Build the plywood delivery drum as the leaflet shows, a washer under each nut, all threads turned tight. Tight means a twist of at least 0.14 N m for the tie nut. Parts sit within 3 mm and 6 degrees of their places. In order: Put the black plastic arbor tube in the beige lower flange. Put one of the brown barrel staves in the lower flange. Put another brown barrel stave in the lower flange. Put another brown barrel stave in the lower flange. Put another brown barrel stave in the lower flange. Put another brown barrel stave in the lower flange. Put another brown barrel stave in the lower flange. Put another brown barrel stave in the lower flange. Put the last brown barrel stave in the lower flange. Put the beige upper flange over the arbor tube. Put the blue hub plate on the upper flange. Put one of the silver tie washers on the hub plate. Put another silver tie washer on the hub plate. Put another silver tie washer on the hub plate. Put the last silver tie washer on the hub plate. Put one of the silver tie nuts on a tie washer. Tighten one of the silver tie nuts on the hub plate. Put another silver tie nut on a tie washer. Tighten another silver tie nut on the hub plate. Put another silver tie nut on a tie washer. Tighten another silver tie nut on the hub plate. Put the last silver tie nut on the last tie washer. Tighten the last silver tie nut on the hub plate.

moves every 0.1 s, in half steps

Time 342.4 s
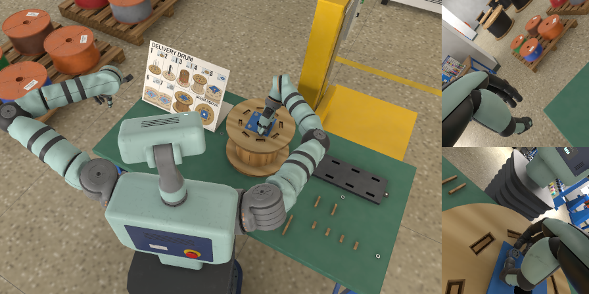C555 R538773458499600499445499416009t515524591i515555591m506537562e571725409 L390734462500600500583500445027t513480604i518441605m503441605e349687405

R500496496501386498500
R502496496501386498500
R503496495501386498500e457448523
R501498494501386498500
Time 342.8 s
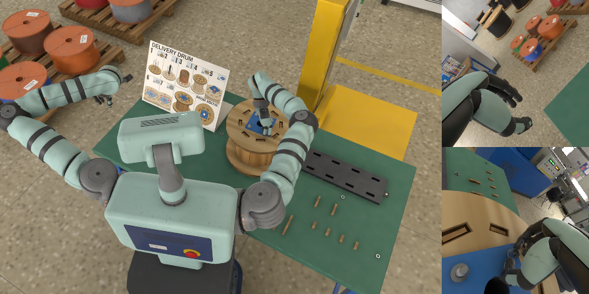C555 R538773458499600500518500402009t515524591i515555591m506537562e560711417 L390735462500600500583500445027t513480604i518441605m503441605e349687405

R503498495501386498500
R505498496500384500500
R504498497500386500500e512466490
R501498498500388500500
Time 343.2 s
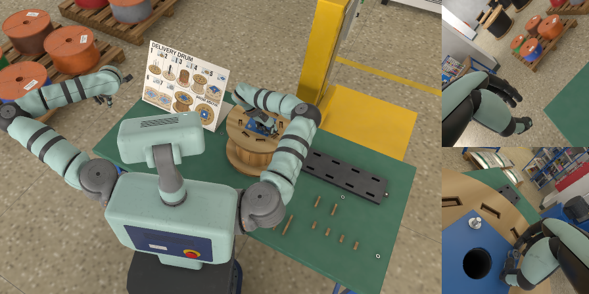C555 R539773457500600499592500461009t515524591i515555591m506537562e560702416 L390735462500600500583500445027t513480604i518441605m503441605e349687405

R503498499500388500500
R503496499502388501500e546478467
R504496497502388501500
R504496497499388502500
